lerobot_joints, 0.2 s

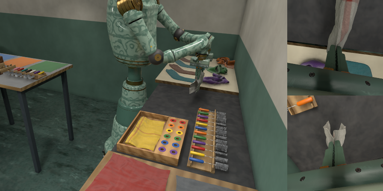R joints 30 0 -28 86 136 144 69, 444 -92 184, -1 0 -100, -99 10 1, 2. L joints 45 12 -54 79 83 -123 -6, 465 85 182, -1 0 -100, -99 11 1, 2. Torso joints 500. Base. Camera 455 -1410 646, -23 87 -43, 96 28 5
{"right_j1.pos": 29.5, "right_j2.pos": -0.4, "right_j3.pos": -27.8, "right_j4.pos": 85.9, "right_j5.pos": 136.3, "right_j6.pos": 144.0, "right_j7.pos": 68.7, "right_grip.pos": 2, "left_j1.pos": 45.5, "left_j2.pos": 12.0, "left_j3.pos": -53.6, "left_j4.pos": 78.8, "left_j5.pos": 83.2, "left_j6.pos": -122.5, "left_j7.pos": -6.1, "left_grip.pos": 2, "t1.pos": 500.3, "forward.pos": 0.0, "left.pos": 0.0, "turn_left.pos": 0.0}

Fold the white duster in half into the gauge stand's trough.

{"right_j1.pos": 29.5, "right_j2.pos": -0.3, "right_j3.pos": -27.8, "right_j4.pos": 86.1, "right_j5.pos": 136.3, "right_j6.pos": 144.0, "right_j7.pos": 68.6, "right_grip.pos": 0, "left_j1.pos": 45.5, "left_j2.pos": 11.9, "left_j3.pos": -53.7, "left_j4.pos": 78.7, "left_j5.pos": 83.2, "left_j6.pos": -122.6, "left_j7.pos": -6.0, "left_grip.pos": 0, "t1.pos": 500.3, "forward.pos": -3.8, "left.pos": -17.5, "turn_left.pos": 0.1}
